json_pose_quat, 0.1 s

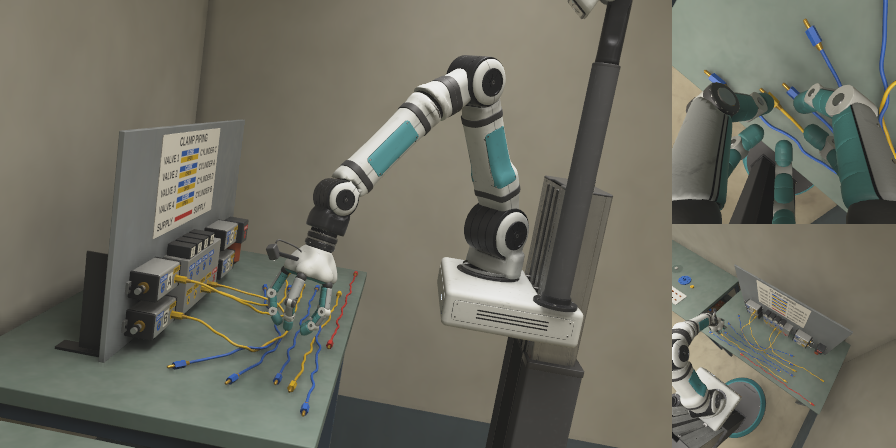R 450 362 125, 16 22 -96, -18 -95 -25, 40, tips 0 -28 147, 27 -9 147, 16 23 147, -16 22 146, -27 -9 147. Base. Camera 285 1620 565, 9 -98 -19, -98 -12 15
{"arm": {"position": [0.450, 0.362, 0.125], "rotation": [0.119, -0.986, 0.098, -0.067], "gripper": 0.040, "thumb": [0.000, -0.028, 0.147], "index": [0.027, -0.009, 0.147], "middle": [0.016, 0.023, 0.147], "ring": [-0.016, 0.022, 0.146], "little": [-0.027, -0.009, 0.147]}, "base": [0.000, 0.000, 0.000]}

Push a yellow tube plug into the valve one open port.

{"arm": {"position": [0.438, 0.372, 0.085], "rotation": [0.042, -0.999, 0.026, -0.011], "ring": [-0.017, 0.023, 0.147], "little": [-0.028, -0.009, 0.146]}}
